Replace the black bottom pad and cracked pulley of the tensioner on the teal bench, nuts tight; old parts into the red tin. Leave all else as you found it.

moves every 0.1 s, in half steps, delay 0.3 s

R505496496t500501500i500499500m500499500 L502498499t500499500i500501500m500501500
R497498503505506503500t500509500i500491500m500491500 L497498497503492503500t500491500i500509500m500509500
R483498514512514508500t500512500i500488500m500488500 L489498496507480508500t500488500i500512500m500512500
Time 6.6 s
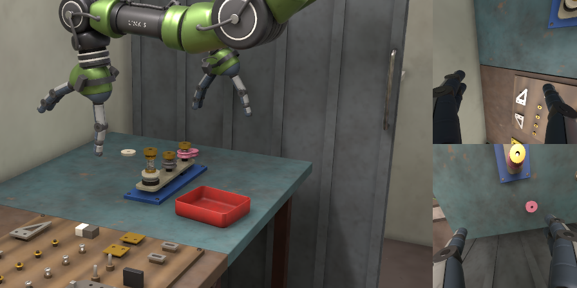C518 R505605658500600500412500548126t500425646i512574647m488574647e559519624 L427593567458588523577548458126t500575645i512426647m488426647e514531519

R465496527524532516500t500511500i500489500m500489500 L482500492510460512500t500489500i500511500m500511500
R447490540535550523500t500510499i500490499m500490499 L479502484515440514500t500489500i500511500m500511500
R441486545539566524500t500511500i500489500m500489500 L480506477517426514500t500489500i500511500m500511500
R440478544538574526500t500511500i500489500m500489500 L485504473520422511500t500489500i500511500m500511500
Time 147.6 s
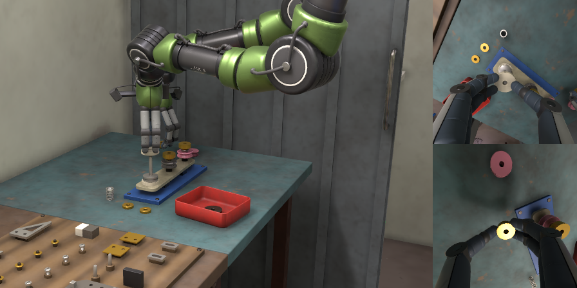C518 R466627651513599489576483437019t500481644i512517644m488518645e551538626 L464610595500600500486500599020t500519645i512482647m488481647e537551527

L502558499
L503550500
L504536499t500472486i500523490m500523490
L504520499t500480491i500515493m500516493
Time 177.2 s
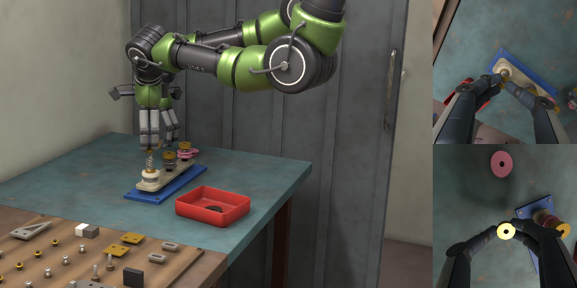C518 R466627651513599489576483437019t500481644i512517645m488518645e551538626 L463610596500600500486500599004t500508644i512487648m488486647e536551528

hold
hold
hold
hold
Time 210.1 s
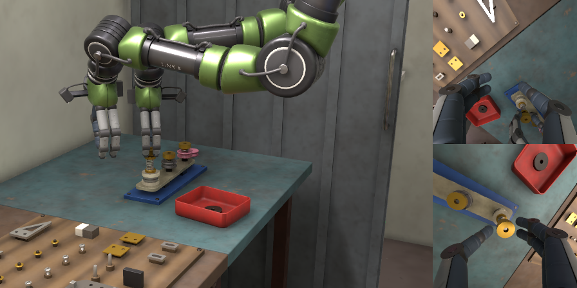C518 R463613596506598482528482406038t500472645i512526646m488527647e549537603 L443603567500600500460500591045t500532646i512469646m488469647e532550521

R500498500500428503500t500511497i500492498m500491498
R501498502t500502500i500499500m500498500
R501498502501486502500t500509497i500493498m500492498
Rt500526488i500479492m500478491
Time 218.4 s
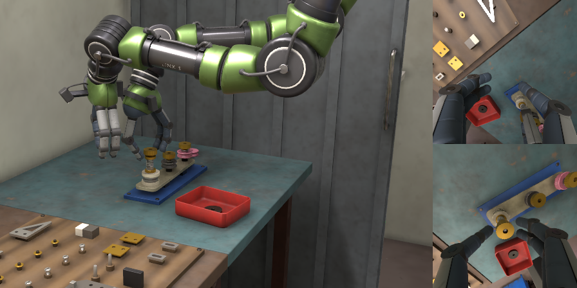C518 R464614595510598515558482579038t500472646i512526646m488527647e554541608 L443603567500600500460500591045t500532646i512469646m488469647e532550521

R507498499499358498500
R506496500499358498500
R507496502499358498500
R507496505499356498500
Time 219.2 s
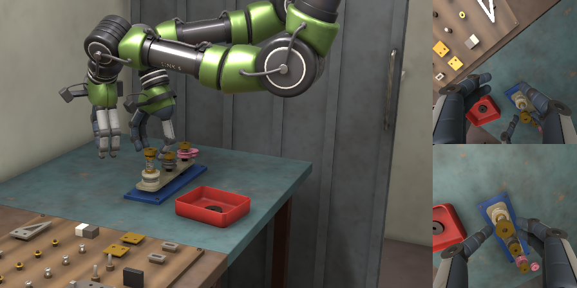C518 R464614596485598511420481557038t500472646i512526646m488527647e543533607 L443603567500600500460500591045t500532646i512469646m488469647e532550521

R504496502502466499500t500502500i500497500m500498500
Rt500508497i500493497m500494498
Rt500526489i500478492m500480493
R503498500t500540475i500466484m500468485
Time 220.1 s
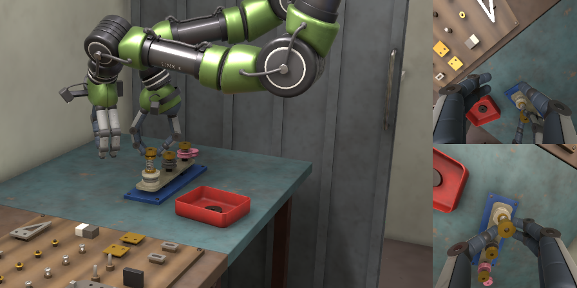C518 R465614596483599501401483500018t500483644i512519646m488518646e539529604 L443603567500600500460500591045t500532646i512469646m488469647e532550521

R499496496498606501500
R499496496498606501500
R497496497498596501500
R499496498498572501500
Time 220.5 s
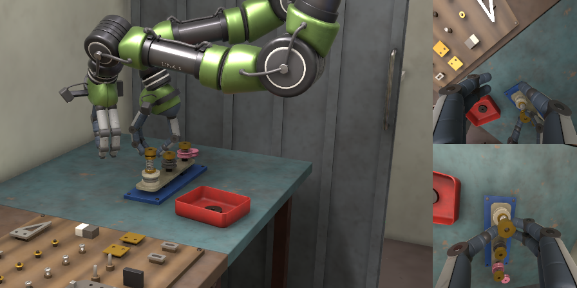C518 R465614595484599506406483531018t500483643i512519646m488517646e540530605 L443603567500600500460500591045t500532646i512469646m488469647e532550521

R497494500498544501500
hold
hold
hold
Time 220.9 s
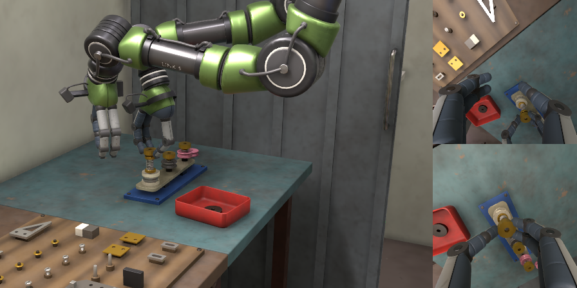C518 R465614595488599513432483571018t500483643i512519646m488517646e543533607 L443603567500600500460500591045t500532646i512469646m488469647e532550521

hold
R498496501501546502500
R496496501501582502500
R496496501501600502500
R500496503500588500500t500539473m500463479
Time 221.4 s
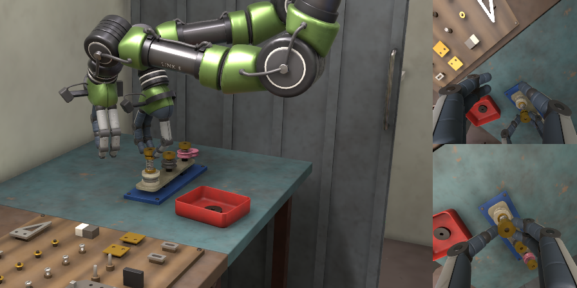C518 R465614595489599513435483574018t500483643i512519646m488517646e543533607 L443603567500600500460500591045t500532646i512469646m488469647e532550521

R504496505498560501500t500539474i500467481m500460477
Rt500537475i500473484m500458475
Rt500537476i500478487m500457474
hold
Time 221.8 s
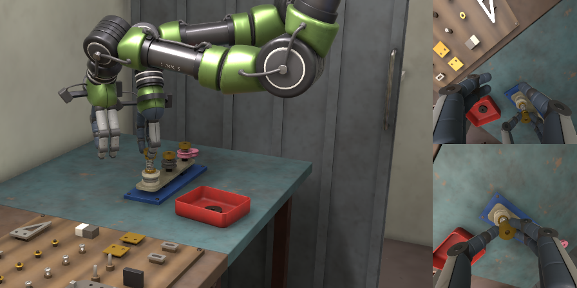C518 R463613594495598517473482595015t500485642i512512645m488521647e546535607 L443603566500600500459500591045t500532646i512469646m488469647e532550521

Ri500480488
hold
Rt500520490i500489495m500476490
Rt500499500i500499500m500499500
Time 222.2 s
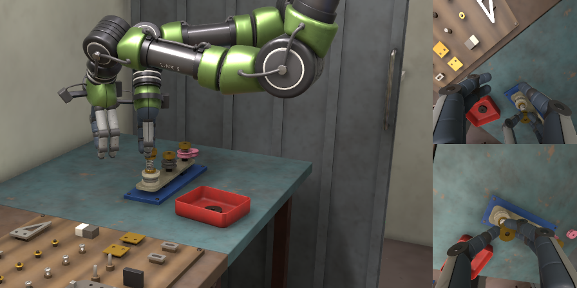C518 R462613594497599517486483598013t500485642i512508643m488522647e547536608 L442603567500600500459500591045t500532646i512469646m488469647e532550521

Rt500499500i500502500m500501500
Rt500498500i500503500m500502500
Rt500498500i500504500m500504500
Rt500493501i500514501m500507500
Rt500489502i500518502m500505499
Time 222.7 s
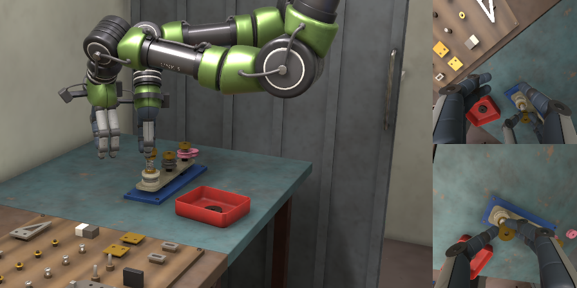C518 R462613594497599517487483598017t500482643i512509644m488523648e547536608 L443603567500600500460500591045t500532646i512469646m488469647e532550521

Rt500490502i500519502m500502499
Rt500496501i500511501
Ri500503501
Ri500498501
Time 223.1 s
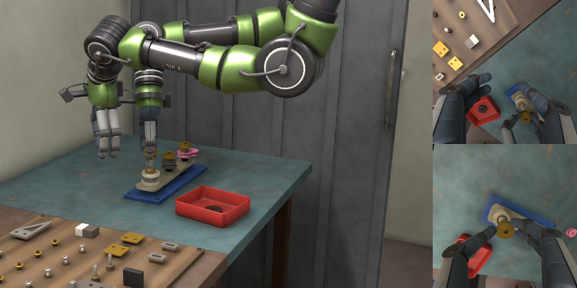C518 R464613595498599517487483598033t500475644i512521645m488528648e548537608 L443603567500600500460500591045t500532646i512469646m488469647e532550521

Ri500497500
hold
hold
R504498502
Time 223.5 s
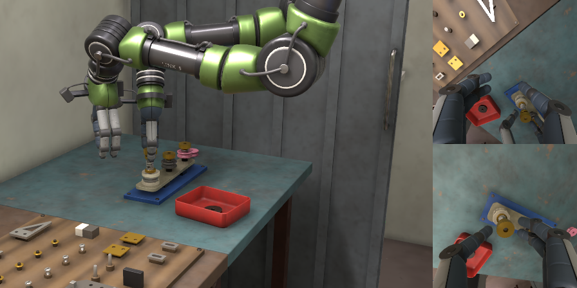C518 R464613595498599517487483598041t500471645i512530647m488528647e548537608 L443603567500600500460500591045t500532646i512469646m488469647e532550521

hold
hold
Lt500506502i500494502m500494502
Lt500520504i500480504m500480504
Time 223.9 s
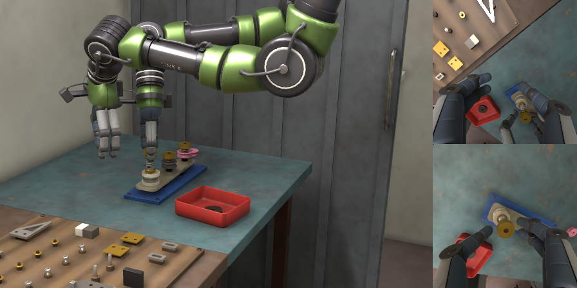C518 R464613595498599517487483598040t500471645i512528646m488528647e548537608 L443603567500600500460500591045t500532646i512469646m488469647e532550521

Lt500533502i500470502m500466501
Lt500533499i500467499m500465498
Lt500525496i500474496m500475496
Li500485497m500488497
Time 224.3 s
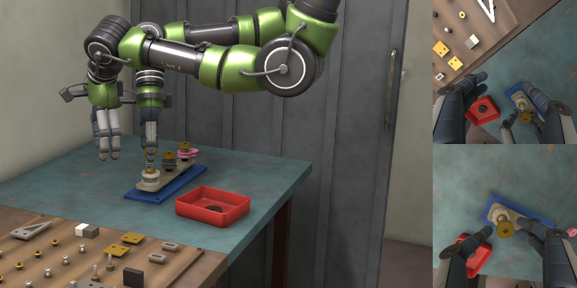C518 R464613595498599517487483598040t500471645i512528646m488528647e548537608 L443603567500600500460500591070t500544649i512457650m488457650e532550521

hold
hold
R503474500 Lt500496500i500504500m500504500
R504452505500506500500 Lt500488500i500512500m500512500
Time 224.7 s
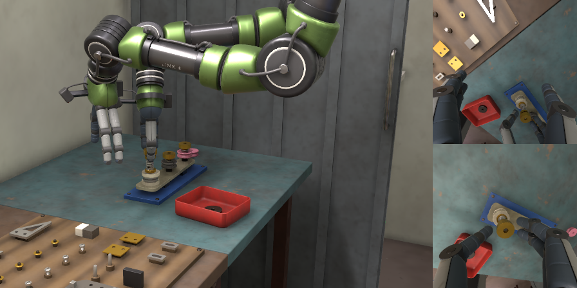C518 R464613595498599517487483598040t500471645i512528646m488528647e548537608 L443603567500600500460500591126t500575646i512426647m488427647e532550521

R510444518500532500500
R516456534500560500500t500499501i500501500m500501500 Lt500490499i500510499m500510499
R521474546500584500500 Lt500490499i500510499m500510499
R523490554500594500500 Lt500489500i500511500m500511500
R523502557501600502500 Lt500488500i500512500m500512500
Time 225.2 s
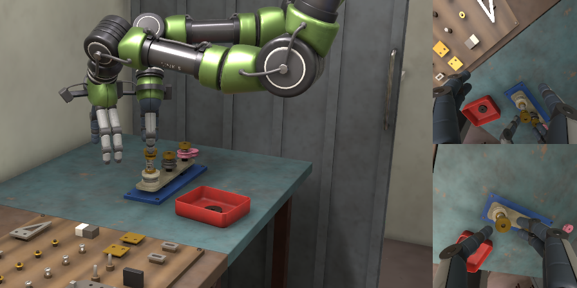C518 R464608596498599517492483598040t500471645i512528646m488528647e550538608 L443603567500600500460500591111t500565646i512436647m488437647e532550521

R523512557501602502500 Lt500488498i500512498m500512497
R523522557501602502500 Lt500488494i500512494m500512493
R523532554500598500500 Lt500487488i500513488m500513486
R521546546500584500500 Lt500487486i500512486m500512487
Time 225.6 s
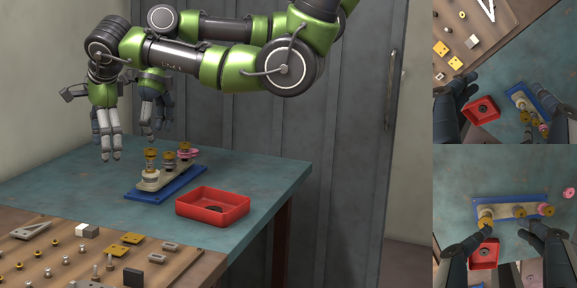C518 R468605604507598516542483589042t500470646i512529646m488529647e558543611 L443603567500600500460500591086t500553646i512449647m488449647e532550521

R516554534500564500500 Lt500489490i500511490m500511491
R511542519501538502500 Lt500489495i500510495m500511497
R506522510501518502500 Lt500490498i500510498m500510499
Lt500494500i500505500m500504500
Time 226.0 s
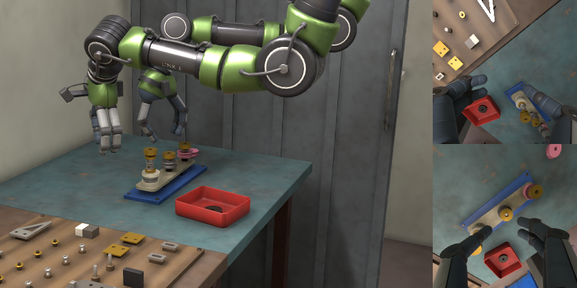C518 R471610613515598509584482551042t500470646i512529646m488529647e564547613 L443603567500600500460500591052t500536635i512466635m488467634e532550521

Lt500494497i500505498m500504498
Lt500497500i500503500m500503500
Lt500496500i500505500m500505500
Lt500494498i500504499m500504499
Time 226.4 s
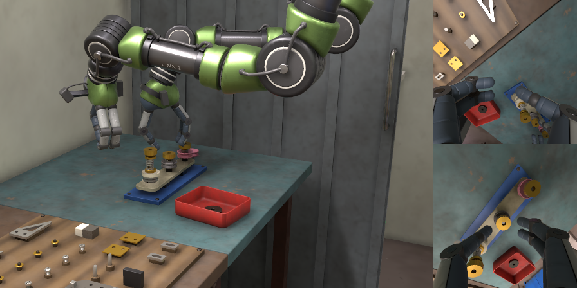C518 R472616616516598507592483536042t500470646i512529646m488529647e566547614 L443603567500600500460500591029t500524630i512477630m488478631e532550521

Lt500486492i500510495m500510495
R503504500 Lt500499500i500501500m500501500
R502518499 Lt500504503i500499502
R500530500 Lt500507505m500496503
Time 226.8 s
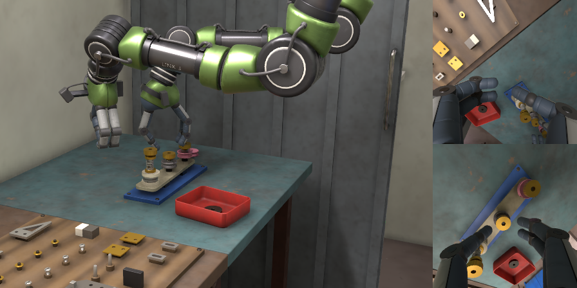C518 R472616616516598507592483536042t500470646i512529646m488529647e566547614 L443603567500600500460500591017t500517628i512482629m488483630e532550521

R500536500
R500534500
hold
R503508500
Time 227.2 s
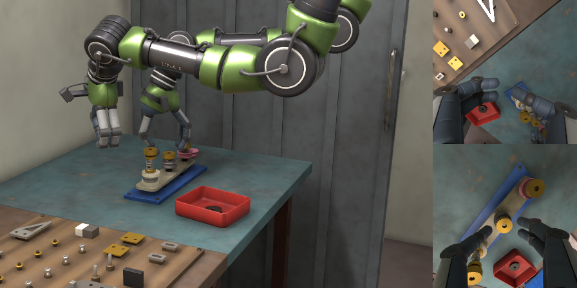C518 R472619616516598507591482536042t500470646i512529646m488529647e565547614 L443603567500600500460500591017t500518629i512483630m488483630e532550521

hold
Rt500507500i500494500m500494500
Rt500513500i500488500m500487500
Rt500512500i500488500
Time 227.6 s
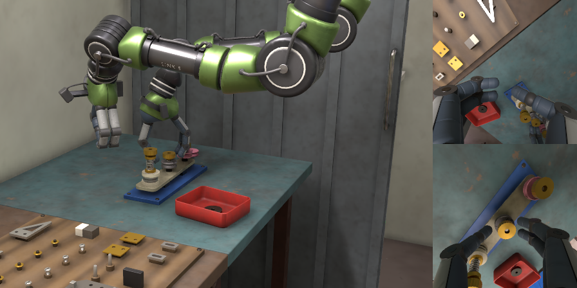C518 R472623616516598507591482536042t500470646i512529646m488529647e564547614 L443603567500600500460500591018t500519630i512483630m488483631e532550521

Rt500508497i500494498m500494498
Rt500523488i500483493m500482492
Rt500537476i500472486m500470485
Rt500541471i500466482m500465481
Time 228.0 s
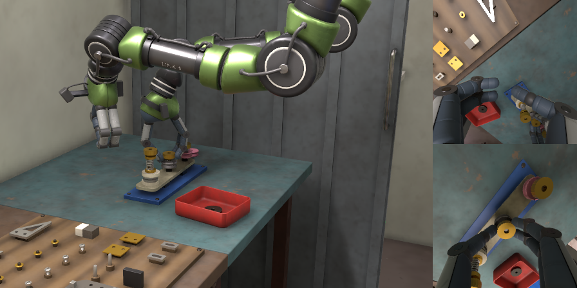C518 R472623616516598507591483536023t500480646i512519647m488520647e564547614 L443603567500600500460500591018t500519630i512483630m488483631e532550521

R503496500
Rt500539474m500464481
Ri500465482
hold
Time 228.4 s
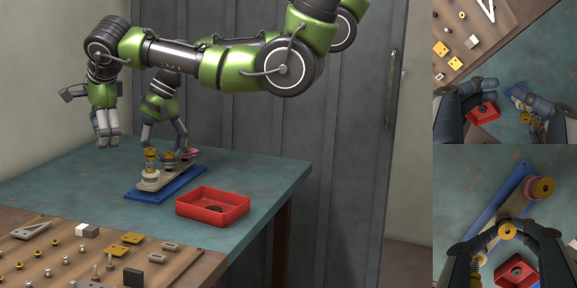C518 R472623616516598507591483536018t500484643i512519645m488519646e564547614 L443603567500600500460500591018t500519630i512483630m488483631e532550521

hold
R504496499499454498500
R506496498499406498500
R507496496500368500500
R509496498500352500500
R510496499498346501500
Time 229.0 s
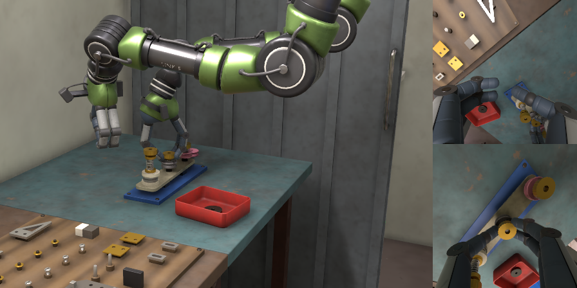C518 R472623616516598508589482541018t500483643i512519646m488519646e564546614 L443603567500600500460500591018t500519630i512483630m488483631e532550521

R510496499497346500500
R510496502499346498500
R508496503499346498500
R508496506500346497500
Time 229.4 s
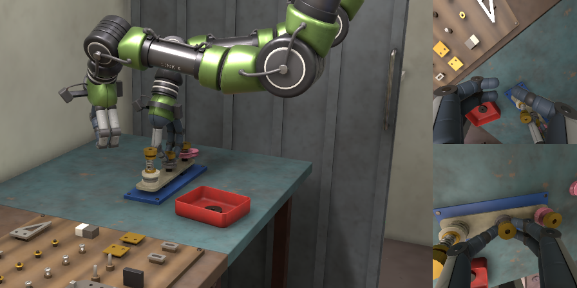C518 R473623615506598518533481593018t500483643i512518646m488519646e560544615 L443603567500600500460500591018t500519630i512483630m488483631e532550521

R507496508500346497500
R507496508500346497500
R504496507500348497500
R502496509500348497500
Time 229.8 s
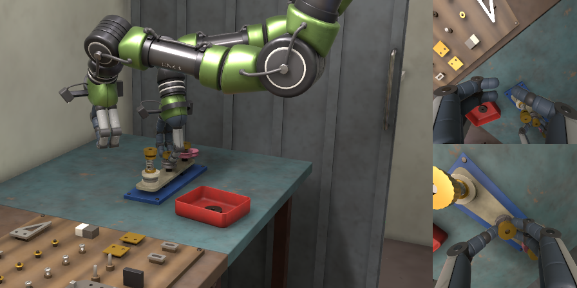C518 R474623615490598515448482583018t500483643i512518646m488519646e553540615 L443603567500600500460500591018t500519630i512483630m488483631e532550521

R499496508502348499500
R499496508502346499500
R498496507502346499500
R497496505503346500500t500538475i500465480m500464480
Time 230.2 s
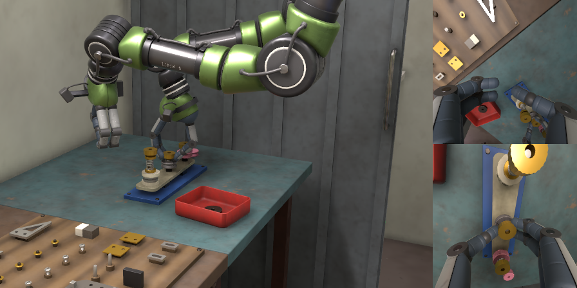C518 R474623616482598502402482511018t500483643i512518646m488519646e549538614 L443603567500600500460500591018t500519630i512483630m488483631e532550521

R495496504503346500500
R494496502501346502500
R494496502501346502500
R494496500501346502500
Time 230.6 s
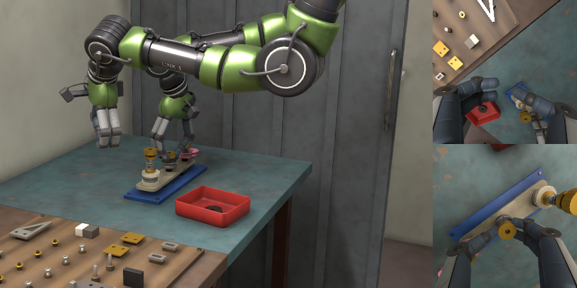C518 R474623617488598487430482431018t500483643i512518646m488519646e551539612 L443603567500600500460500591018t500519630i512483630m488483631e531550521

R496496498501346502500
R496496495501346502500
R498496494501352502500t500532482i500471486m500470486
R499496496501384504500t500513495i500488496m500488496
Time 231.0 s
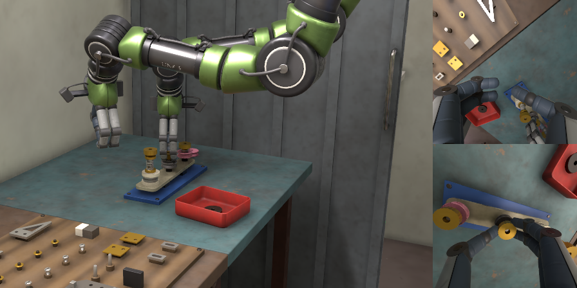C518 R473623617505598482522482404018t500483643i512518645m488519646e559544611 L443603567500600500460500591018t500519630i512483630m488483631e532550521

R500496497501422504500t500499500i500501500m500501500
R502498499500460503500t500498500i500502500m500502500
Rt500498500i500503500m500503500
R500498500t500498500i500503500m500504500
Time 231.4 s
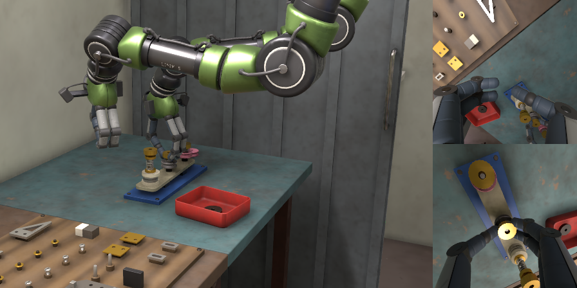C518 R472623617515598490580482443019t500482643i512518646m488519646e563546612 L443603567500600500460500591018t500519630i512483630m488483631e532550521

Rt500494500i500505500m500506500
Rt500493501i500505500
Rt500495501
R506498500500522500500
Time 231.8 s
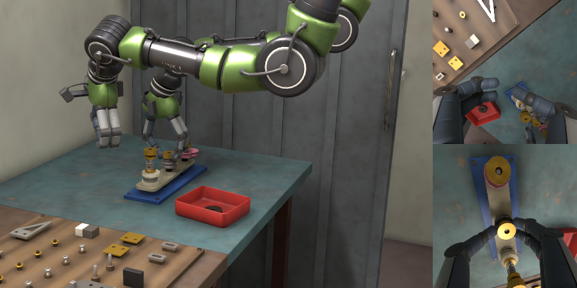C518 R472623616516598493589483458026t500479644i512522646m488522646e564546612 L443603567500600500460500591018t500519630i512483630m488483631e532550521

R506498500500570500500t500499501
R505498503500614500500i500501501
R505498503500640500500
R505498503501650502500
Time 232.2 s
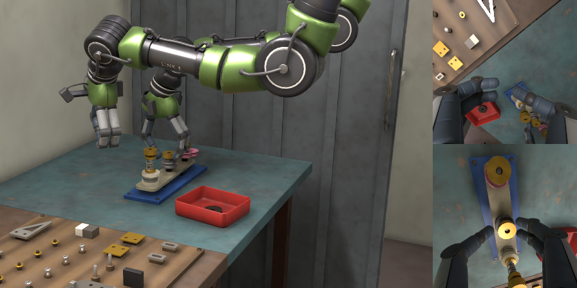C518 R472623616516598492588482455037t500473645i512526646m488527646e564546612 L443603567500600500460500591018t500519630i512483630m488483631e532550521

R505496503501652502500
R507498502503652500500
R507498502502652499500
R507498499502652499500
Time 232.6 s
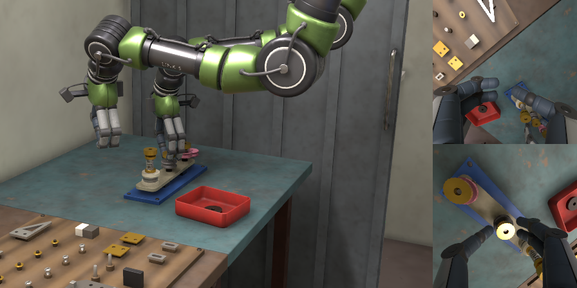C518 R473623616507598483536482408038t500472645i512527647m488527646e560545611 L443603567500600500460500591018t500519630i512483630m488483631e532550521

R507498499500652500500
R506496498500650500500
R506498498499650498500
R505496496499650498500
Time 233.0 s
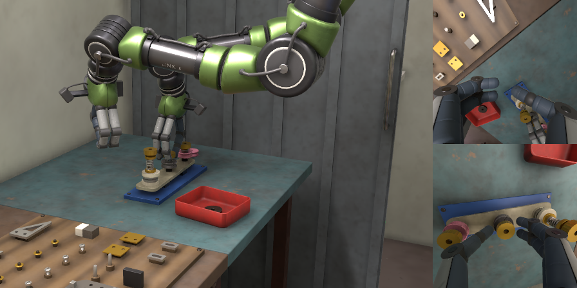C518 R473623616491598484450482415038t500472646i512527647m488527646e553541611 L443603567500600500460500591018t500519630i512483630m488483631e532550521

R505498496499652498500
R502498496499652498500
R500498497499652498500
R500498497499652498500
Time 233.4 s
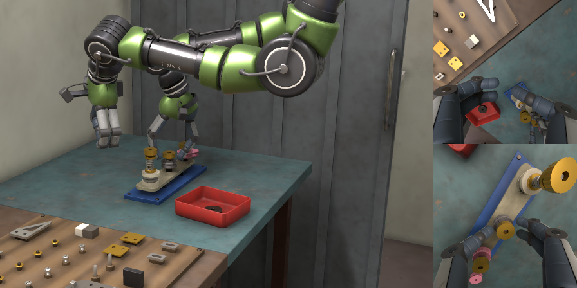C518 R474623616482598497403481485038t500472646i512527647m488527646e549538613 L443603567500600500460500591018t500519630i512483630m488483631e532550521

R500498497499652498500
R500498497500652500500
R500498497498652501500
R500498500498652501500
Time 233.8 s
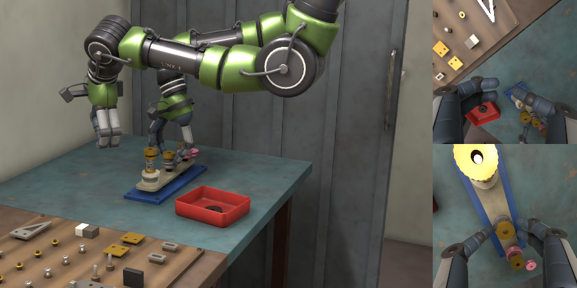C518 R473623616487598512428482567038t500472646i512527647m488527646e551539615 L443603567500600500460500591018t500519630i512483630m488483631e532550521

R498498501498652501500
R498498501498650501500
R498498501498650501500
R498498501500632503500t500508500i500492500m500493500
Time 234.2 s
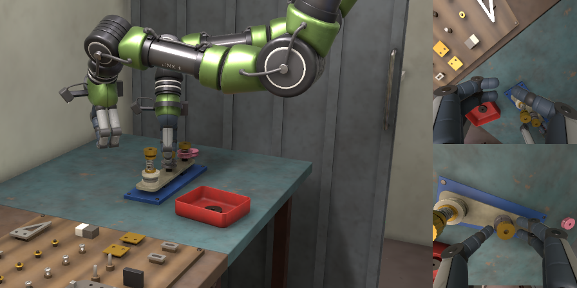C518 R473623615502598518508482598038t500472646i512527647m488527646e557543616 L443603567500600500460500591018t500519630i512483630m488483631e532550521

R500498500500596503500t500511500i500488500m500489500
R500498497500556503500t500504499i500496499m500497500
R502498499t500519493i500485495m500486496
Rt500533481i500474488m500473488
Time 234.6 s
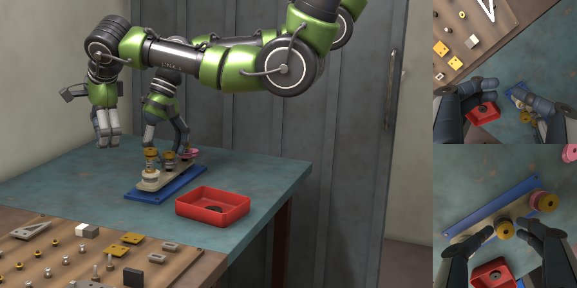C518 R472622616515598511580482557035t500474646i512526647m488526646e563546614 L443603567500600500460500591018t500519630i512483630m488483631e532550521

Rt500536478i500470485m500470485
Rt500530483i500474488m500473488
Rt500529485i500473488
hold
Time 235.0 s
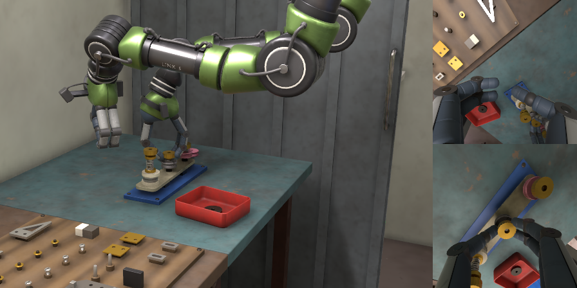C518 R472623616516598506592483536020t500482644i512519646m488520646e564547614 L443603567500600500460500591018t500519630i512483630m488483631e532550521

hold
hold
R503494500
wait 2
R504494499500452500500t500531483i500472487m500472487
R506494498500402500500t500529484i500474488m500473488
R507494496500362500500t500533481i500471486m500471486
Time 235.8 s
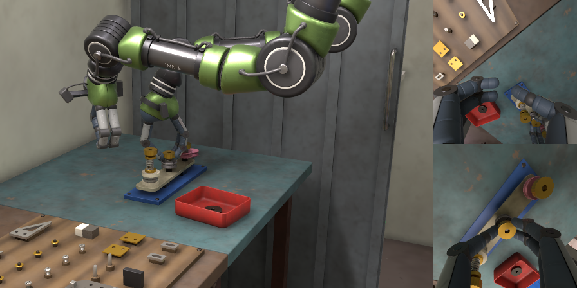C518 R472623616516598507592483536019t500483644i512518646m488519646e564547614 L443603567500600500460500591018t500519630i512483630m488483631e532550521

R507494496500350500500t500537477i500468483m500468483
R509494498500346500500t500540473i500465481m500465481
R507494499499346498500
R508494501499346498500
